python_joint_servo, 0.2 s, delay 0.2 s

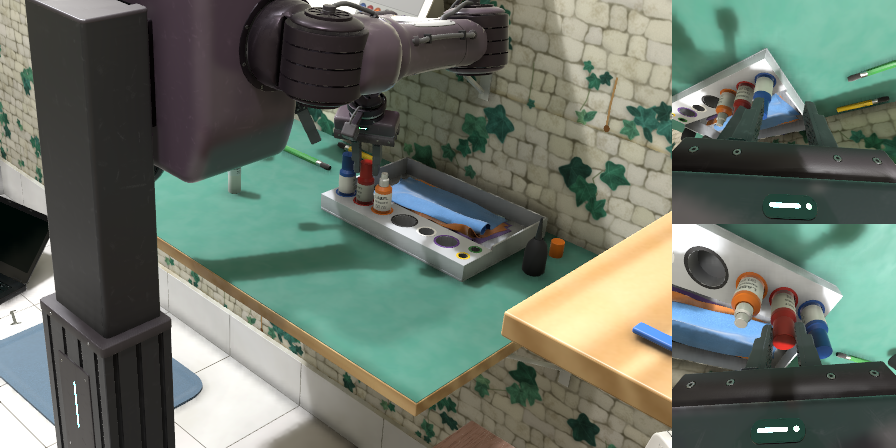R joints 85 4 -103 79 -65 -13 134, 507 80 108, 23 13 -97, -50 87 0, 24. L joints 2 4 -11 120 62 -105 -80, 470 194 152, 35 -23 -91, 55 84 0, 45. Torso joints 808. Base. Camera -694 -990 852, 64 61 -48, 71 -71 5
right.servo_j([1.479, 0.064, -1.801, 1.374, -1.136, -0.235, 2.341])
right.gripper.move(0.024)
left.servo_j([0.041, 0.070, -0.197, 2.087, 1.081, -1.830, -1.388])
left.gripper.move(0.045)
torso.move(0.808)
base.move(0.000, 0.000, 0.000)

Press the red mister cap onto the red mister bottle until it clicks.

right.servo_j([1.487, 0.064, -1.792, 1.381, -1.148, -0.233, 2.348])
right.gripper.move(0.000)
left.servo_j([0.038, 0.070, -0.197, 2.090, 1.082, -1.830, -1.388])
